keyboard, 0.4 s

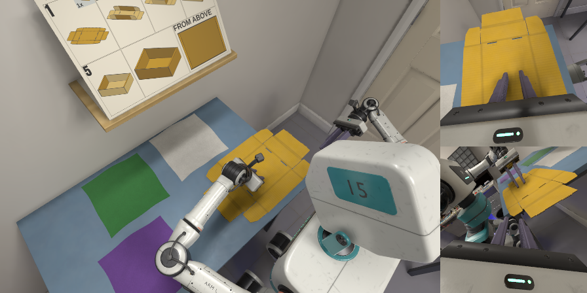R 466 925 593, -71 36 -60, -31 61 73, 29. L 172 949 478, 44 82 38, 65 0 -76, 31. Base. Camera 969, 2 84 54, 100 -2 0

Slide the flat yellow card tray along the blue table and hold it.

R> a8 f8 s7 k10 e2 l4
